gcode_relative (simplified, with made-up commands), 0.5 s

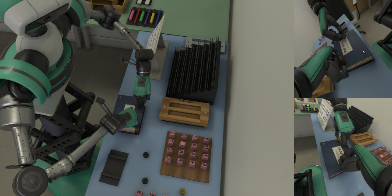R 333 -47 79, -30 30 -91, 70 71 1, 0, tips 15 41 124, 23 50 125, 6 48 123, -10 41 61, -22 40 55. L 378 70 63, 1 0 -100, -6 100 0, 10, tips 18 -29 106, 18 -64 107, 6 -43 70, -9 -40 62, -21 -39 56. Base. Camera 562 -761 1184, -11 60 -79, 98 18 0

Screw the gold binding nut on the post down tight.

T1 G91 G1 X0.0 Y0.0 Z0.0 A0.0 B0.0 C0.0 S0.5
T1 M100 (thumb) 0.4 -1.1 0.6
T1 M100 (middle) 0.0 1.1 0.7
T2 G91 G1 X-1.5 Y2.7 Z-0.2 A0.3 B-0.3 C53.7 S12.8
T2 M100 (thumb) -0.1 1.1 0.2
T2 M100 (index) -0.5 -2.1 0.2
T2 M100 (little) -0.3 0.0 1.0
